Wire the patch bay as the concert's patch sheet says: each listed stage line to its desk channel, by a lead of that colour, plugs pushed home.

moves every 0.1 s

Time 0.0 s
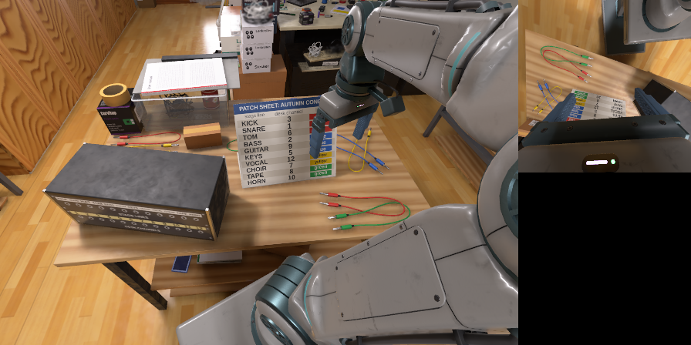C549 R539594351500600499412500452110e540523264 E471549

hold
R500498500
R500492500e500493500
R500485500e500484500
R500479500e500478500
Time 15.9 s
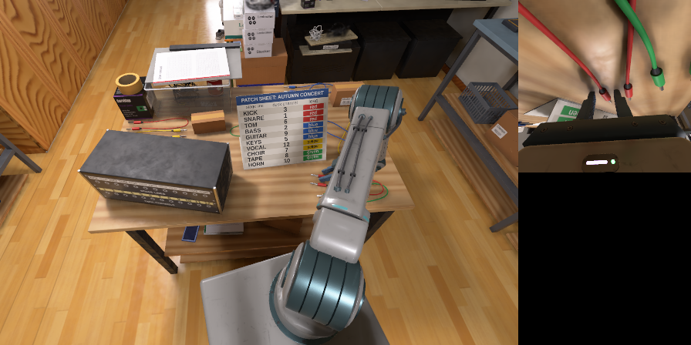C554 R562715401443579524461500408033e560591361 E483554

R500502500500500500467
hold
hold
hold
R500501500
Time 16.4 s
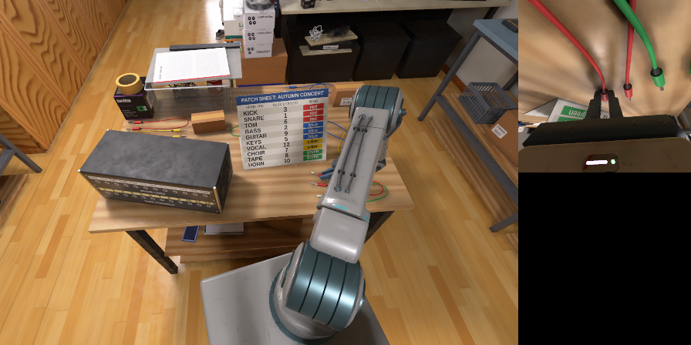C554 R562715401443579524461500408013e561591361 E483554

R500493500
R500482500
R499465500
R499455499
R500449500e487460490
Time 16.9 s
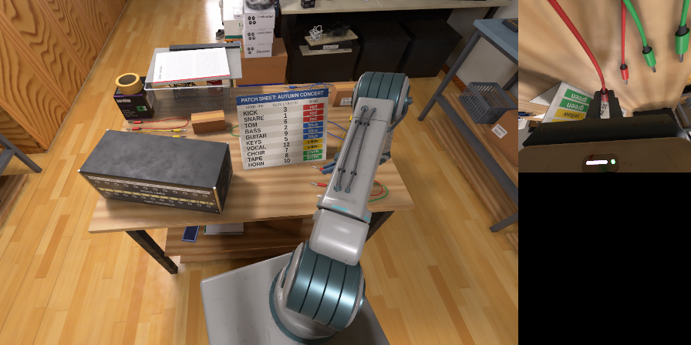C554 R562705401443579524461500408013e558580358 E483554

R500449500e486462489
R499449500e487463487
R500449500e488465485
R500449500e488467484
R500450500e488468483
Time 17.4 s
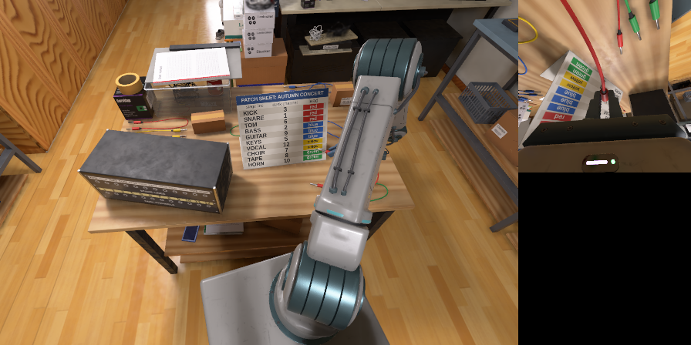C554 R562675401444579524461500408013e551560351 E483554

R499450500e488470482
R500453500e489473483
R500470500
hold
R500500501
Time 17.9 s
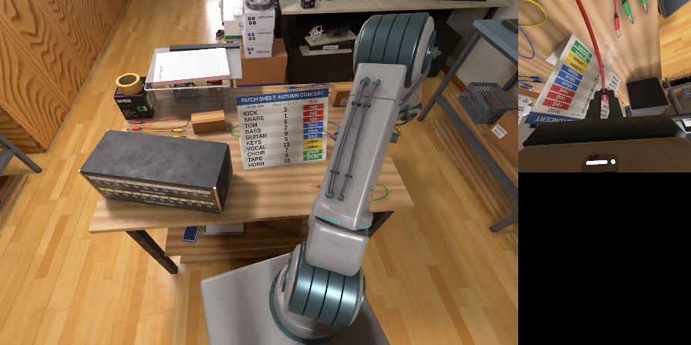C554 R562657401443579524461500408013e547550344 E483554

hold
hold
R501497499500501500500
R503494500500503499500
R505488499499507498500
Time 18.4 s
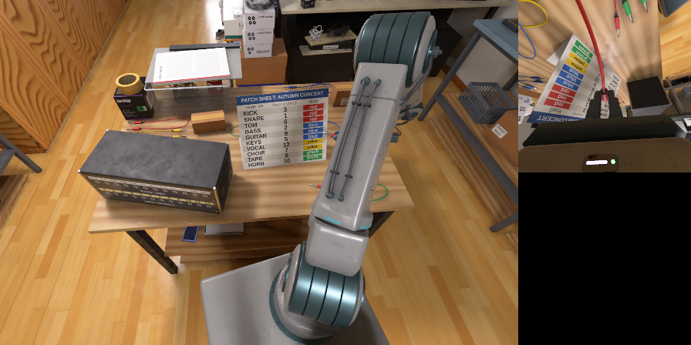C554 R563656401444579525459500409013e547549343 E483554

R506483499499510498500
R508477498499513497500
R509474498498515497500
R510472498498516497500
R511470498497516497500
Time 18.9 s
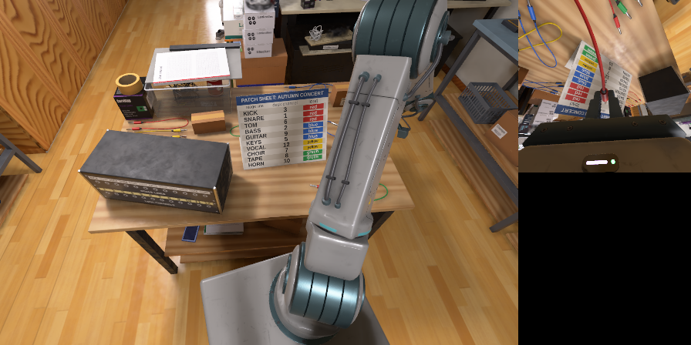C554 R566645401454582534441500419013e541539335 E483554

R513465497496519496500
R515460496496523496500
R516454495496526496500e477478471
R519449494494528497500e476480471
R520447494493530497500e478483472
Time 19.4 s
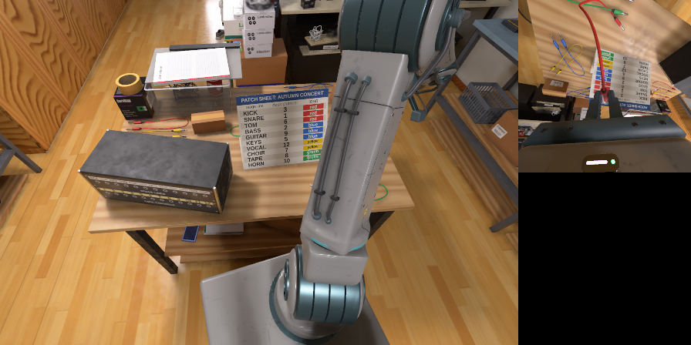C554 R575622398478588542411500454013e531528321 E483554

R520446494493531497500e481487475
R520446493493531498500e483491481
R519447493492530499500
R517452493493528500500
R515458493494525501500
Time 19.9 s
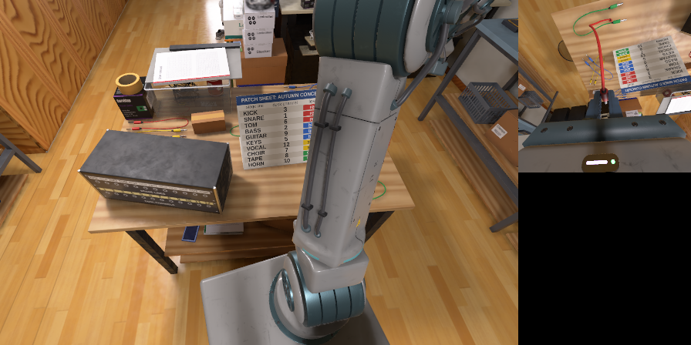C554 R585594394503593535400500507013e523523311 E483554

R513463494495521501500
R511468495495518501500
R510472496495517501500
R508474496496516502500
R508476496497514502500
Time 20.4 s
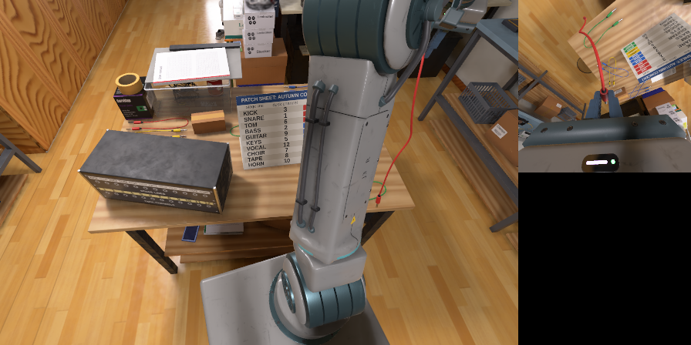C554 R591577392511596525408500540013e522524315 E483554

R507480496498511502500
R505486498498508501500
R503491499499505500500
hold
hold
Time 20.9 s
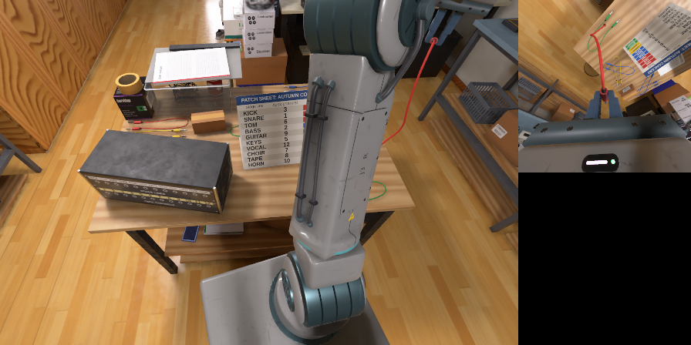C554 R593570391513597521415500552013e522526318 E483554

hold
hold
hold
hold
hold
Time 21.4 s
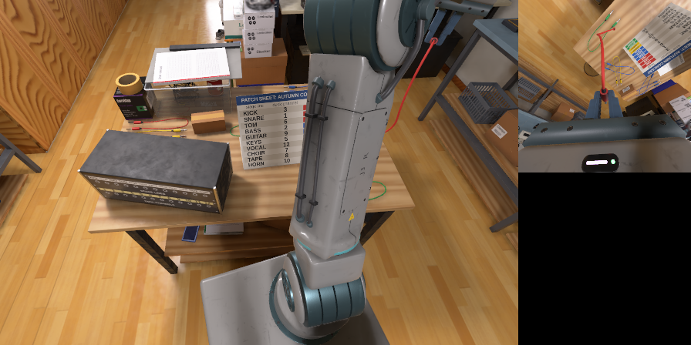C554 R593570391513597521415500552013e522526318 E483554

hold
hold
hold
hold
hold
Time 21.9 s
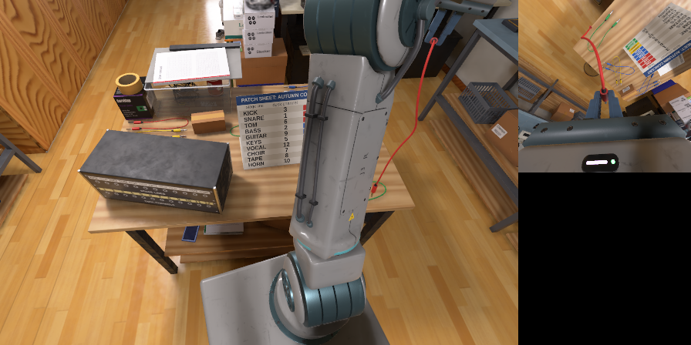C554 R593570391513597521414500552013e522526318 E483554

hold
hold
hold
hold
hold
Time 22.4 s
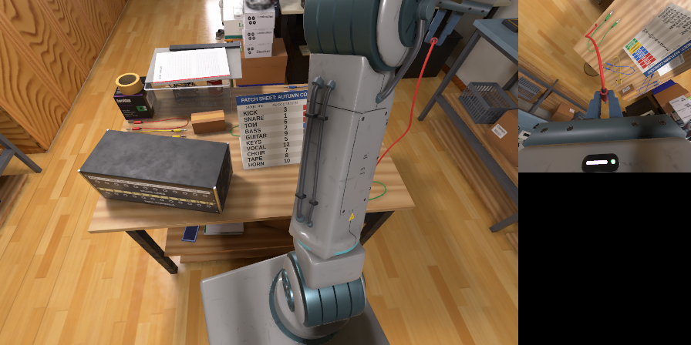C554 R593570391513597521414500552013e522526318 E483554

hold
hold
hold
hold
hold
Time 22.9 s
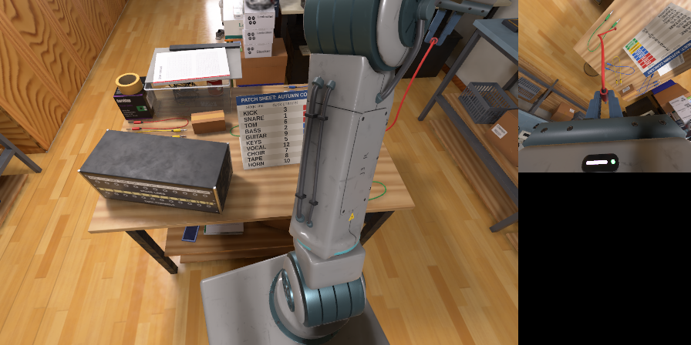C554 R593570391513597521414500552013e522526318 E483554

hold
hold
hold
R500496500
R499491500501500499500
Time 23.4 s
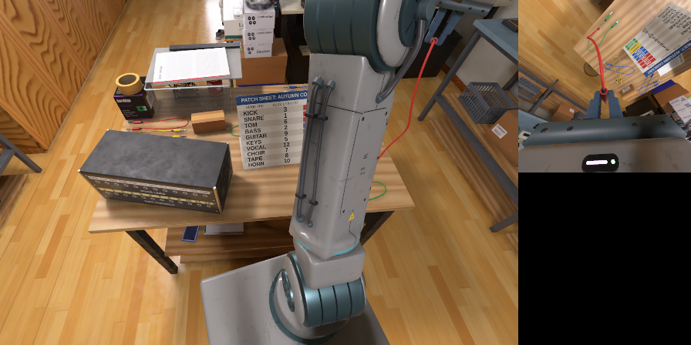C554 R593569391513597521414500552013e523526318 E483554

R499483500504499498500e498497494
R499476501506498497500
R499470504507497497500
R499467508507496496500
R496468510507496496500
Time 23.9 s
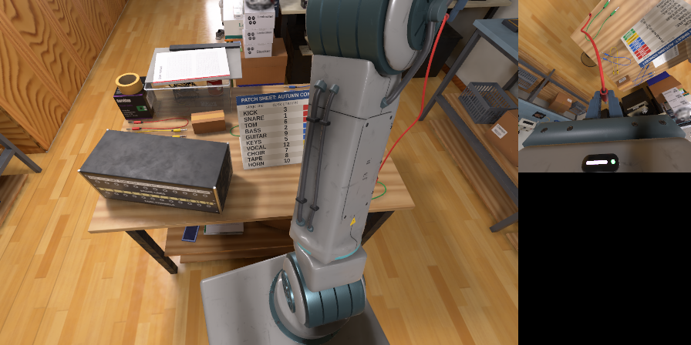C554 R593558392516594530413500549013e522524314 E483554

R490470512507497496500
R482470514507497497500
R476469515507497497500
R471468516507496497500
R468467516508496496500
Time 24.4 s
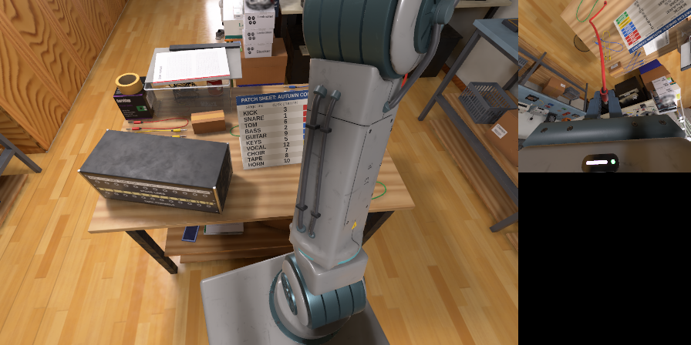C554 R584542399520588542410500543013e520522310 E483554

R465467517508496496500
R462469519507496497500
R455475519506497498500e486501501
R449482518505497499500e482501499
R441488514e481500496
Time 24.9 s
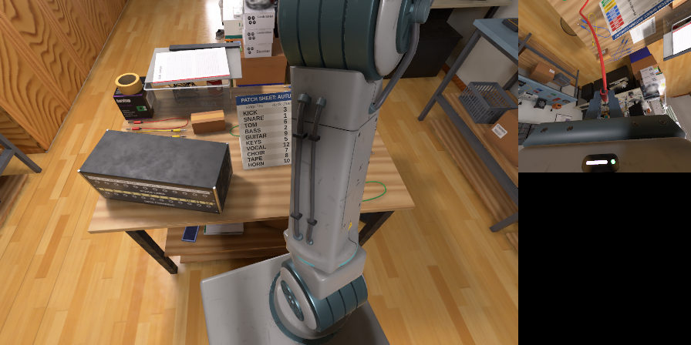C554 R563527408522581554407500538013e514522308 E483554

R437494511501498500500e480500496
R435498508
R434500505500499500500
R433500499500499500500
R434500494
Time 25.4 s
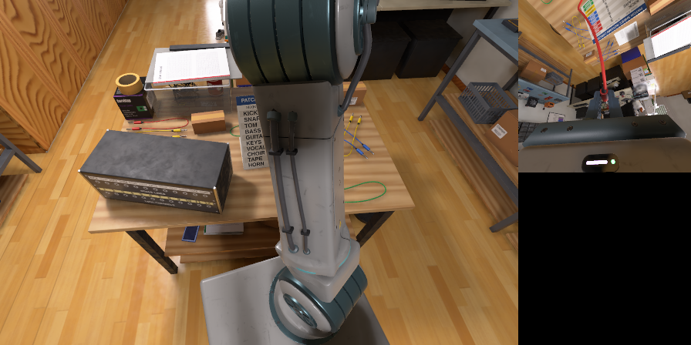C554 R530524413521580556406500535013e503523305 E483554

R435500489500499500500
R435500486
R437500481499499501500e480503486
R438500477e480503485
R440500472500499500500e483502481
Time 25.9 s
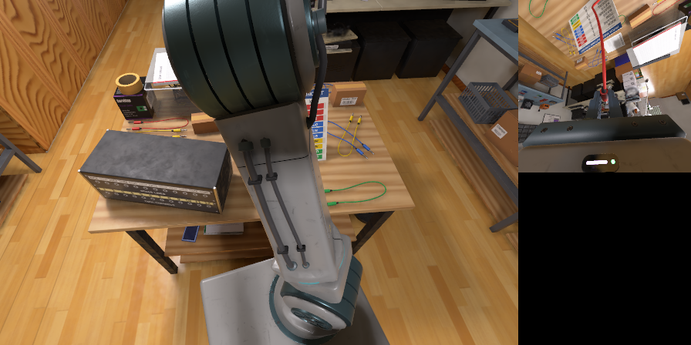C554 R492524405520580557406500534013e493523297 E483554

R442500468500498500500e486501479
R445500464
R448500461
R450500457499499500500
R452500454
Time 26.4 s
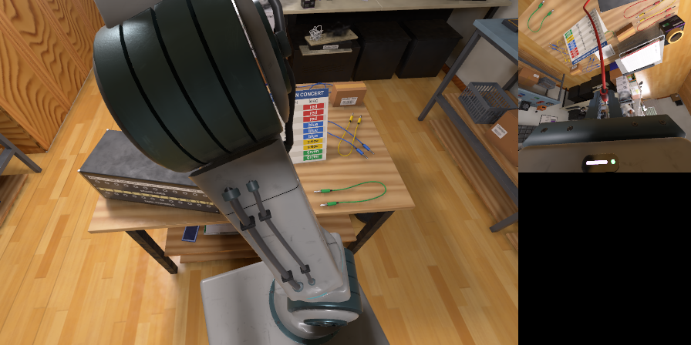C554 R463524385519580557405500532013e487523285 E483554

R454500454
R455500456500499500500
R455502458500498500500e484506482
R457504460e482508484
R461507463499499500500e484508486
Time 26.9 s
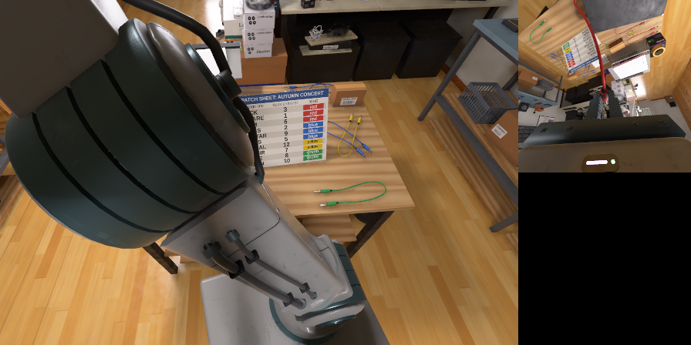C554 R439525362518579558405500530013e480526275 E483554

R467509467499498500500e488507487
R474507470
R479503473
R479501477
R479503482500499500500
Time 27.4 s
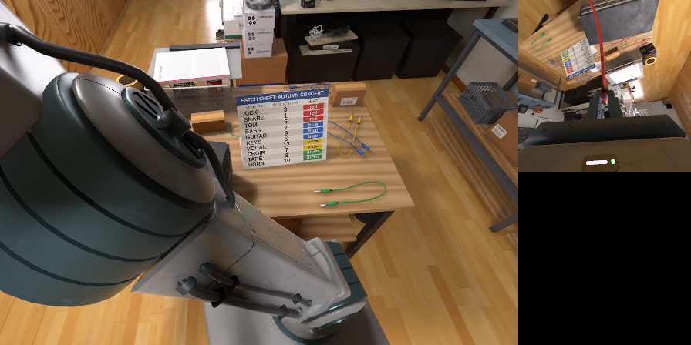C554 R425527347517580558404500528013e474529270 E483554

R480506487
R484508491
R488507495499499501500
R492505498
R497503500
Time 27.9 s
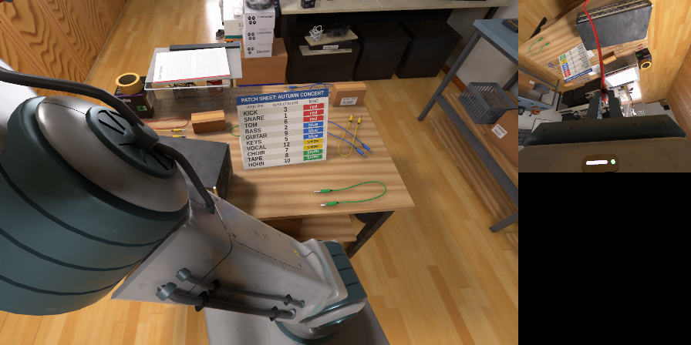C554 R417531343516580558404500527013e470532269 E483554

hold
hold
hold
hold
hold
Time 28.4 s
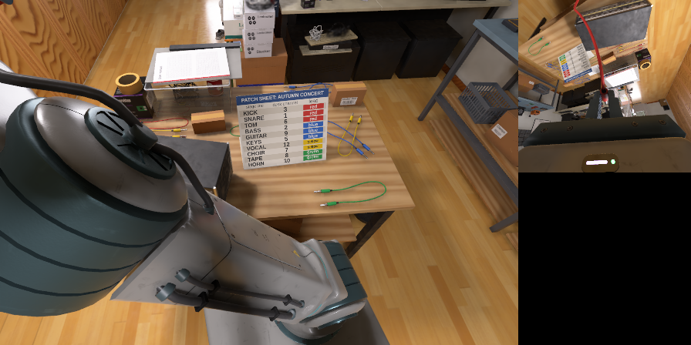C554 R417531343515580558404499527013e470532269 E483554

hold
R498503498
R495507497
R491512497501500499500
R487517499
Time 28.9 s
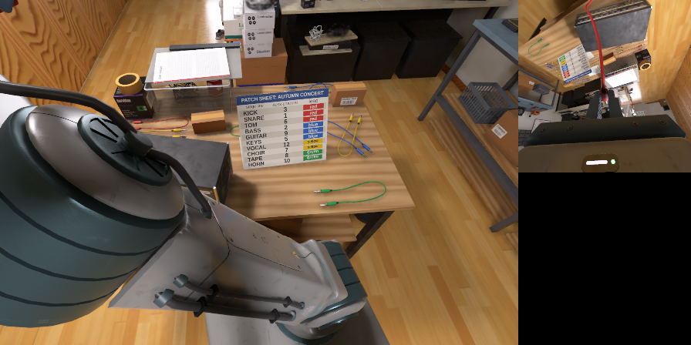C554 R414534342516580558404500527013e469532268 E483554

R486523500500499500500
R488529500
R492532499500499500500
R494534498500499500500
R492538498500499500500e499504483
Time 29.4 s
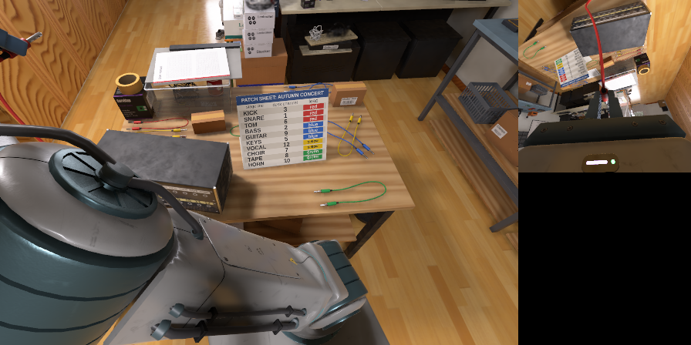C554 R409549342516579559403500525013e469534262 E483554

R488544499500499500500
R484551499500499500500
R484557499500498500500
R489561499
R492564498500498500500
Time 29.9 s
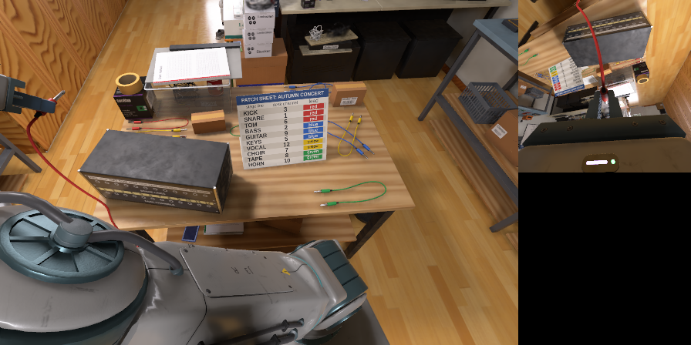C554 R402577341515579559403501523013e465539254 E483554

R495565498
R496565498500498501500e487515486
R497565498
R498564498500498500500
R498565498
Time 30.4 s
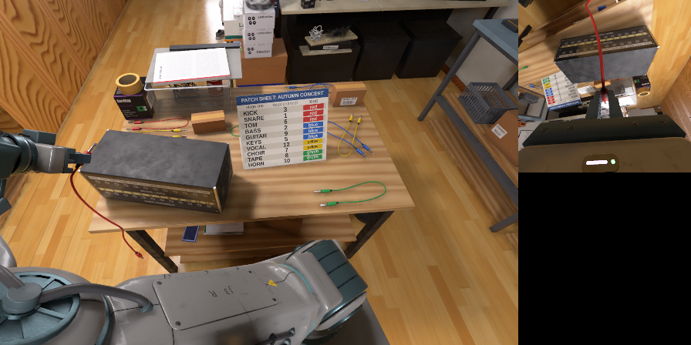C554 R400612341513579560402500520013e457547248 E483554

R497565498499498500500
R497565498
R497565499
R498565500500499501500
R498564502500498501500
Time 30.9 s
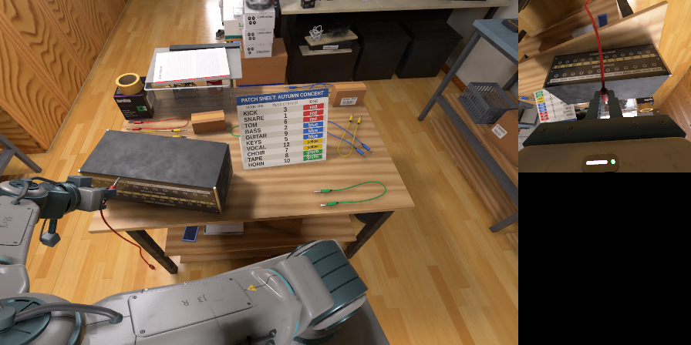C554 R399647340512579560402500519013e447562247 E483554

R499563506
R499561508
R499556509500498500500
R500550508
R500542506
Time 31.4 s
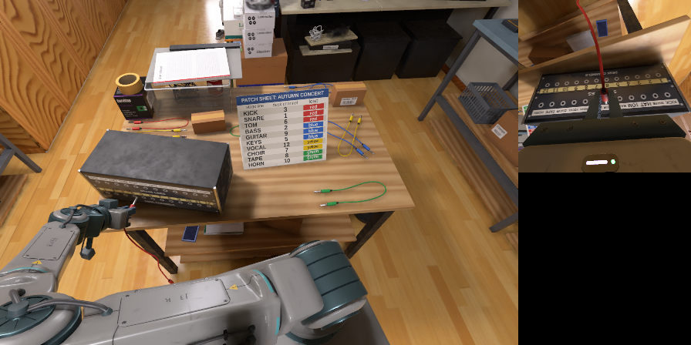C554 R398678344510579561401501516013e436580251 E483554

R500537504
R500533505
R500531507
R501527509499499500500
R501522510
